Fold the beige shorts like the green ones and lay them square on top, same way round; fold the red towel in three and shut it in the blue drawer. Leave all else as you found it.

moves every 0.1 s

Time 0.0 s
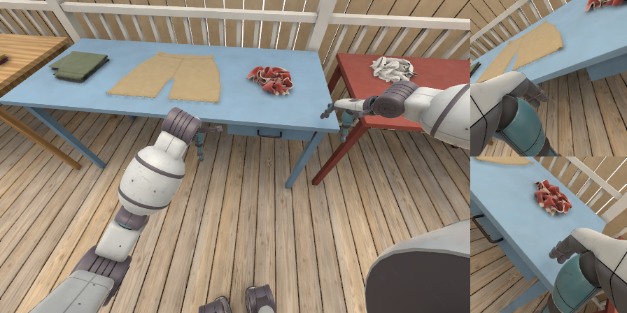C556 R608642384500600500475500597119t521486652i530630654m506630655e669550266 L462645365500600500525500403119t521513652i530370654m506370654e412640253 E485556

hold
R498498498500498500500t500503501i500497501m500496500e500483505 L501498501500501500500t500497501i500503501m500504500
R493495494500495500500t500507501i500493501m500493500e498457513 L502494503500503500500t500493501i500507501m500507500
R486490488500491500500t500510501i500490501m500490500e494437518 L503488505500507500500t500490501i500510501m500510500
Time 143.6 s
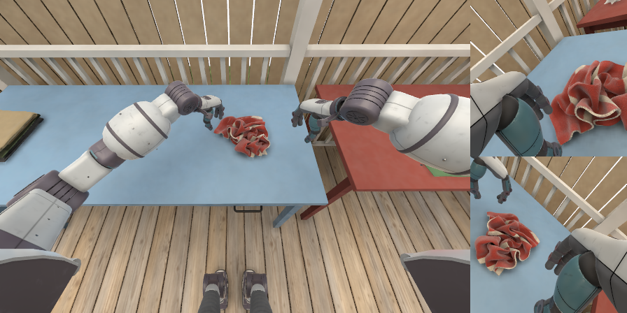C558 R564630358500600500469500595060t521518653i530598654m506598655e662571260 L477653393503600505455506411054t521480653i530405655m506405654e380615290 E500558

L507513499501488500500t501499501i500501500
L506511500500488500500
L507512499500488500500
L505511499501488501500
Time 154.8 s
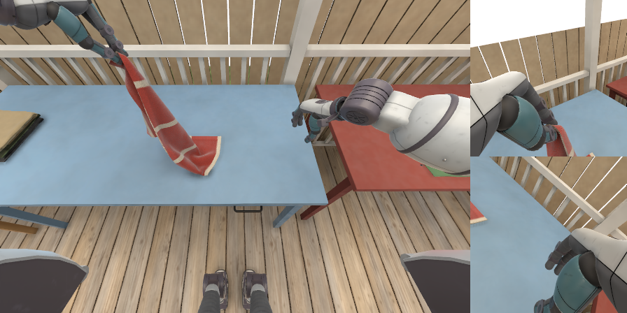C558 R564630358500600500469500595060t521518653i530598654m506598655e662571260 L426561366544589508483517403000t520454654i530438655m505439654e338578257 E500558

L505487502501496500500
L510476503501493500500
L513469504501490500500
L516465505502489500500
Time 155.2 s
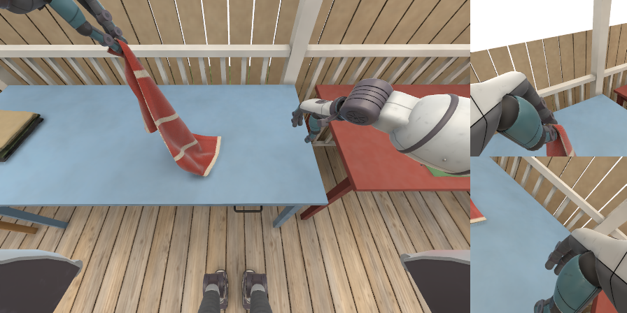C558 R565630358500600500469500595060t521518653i530598654m506598655e662571260 L429553367543589513492518402000t520454654i530438655m505439654e340575264 E500558

L516466505502488500500
L516466504502488500500
L516465503502488501500
L517465504502488502500
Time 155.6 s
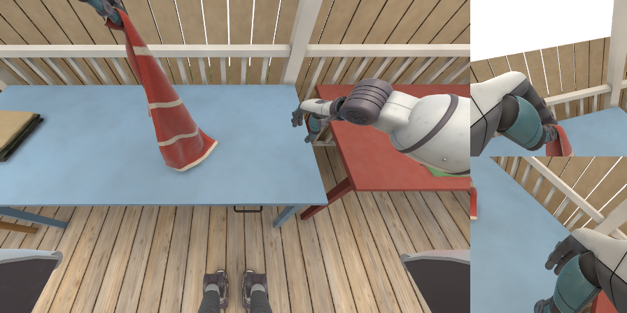C558 R565630358500600500469500595060t521518653i530598654m506598655e662571260 L435539369540589523509521403000t520454654i530438655m505439654e345571278 E500558

L518466504502488503500
L519466504502488503500
L518467503502488503500
L515474502502491503500
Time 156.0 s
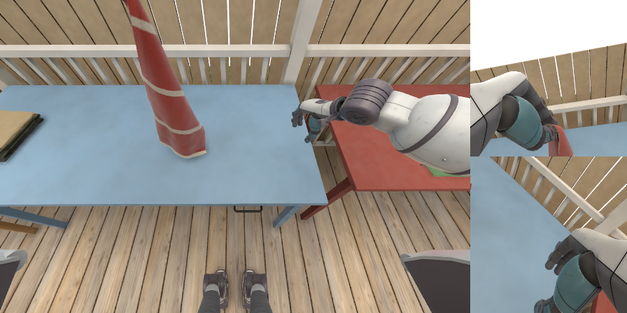C558 R564630358500600500469500595060t521518653i530598654m506598655e662571260 L442525371532589531524524406000t520454654i530438655m505439654e354562296 E500558

L511482501501494502500e511479520
L505491500500497501500e503485508
hold
hold
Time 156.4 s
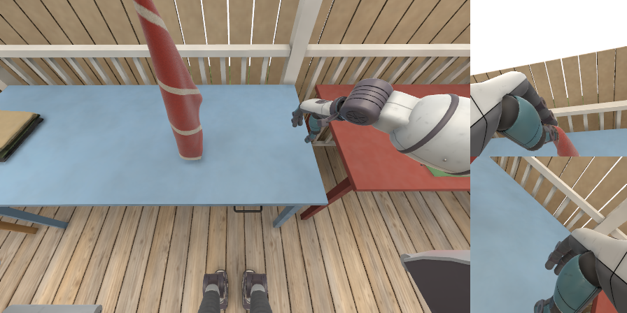C558 R564630358500600500469500595060t521518653i530598654m506598655e662571260 L445520371528590534529525408000t520454654i530438655m505439654e357556302 E500558

hold
hold
hold
hold
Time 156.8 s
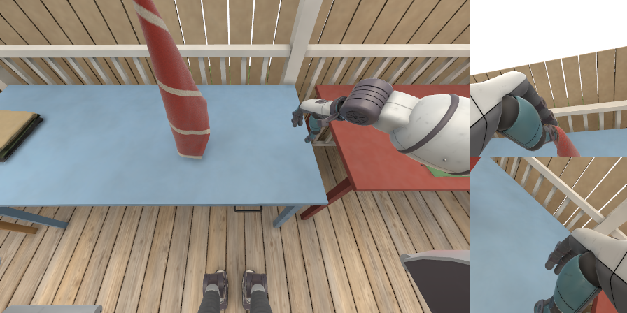C558 R564630358500600500469500595060t521518653i530598654m506598655e662571260 L445520371529590534529525408000t520454654i530438655m505439654e357556301 E500558

hold
hold
hold
hold
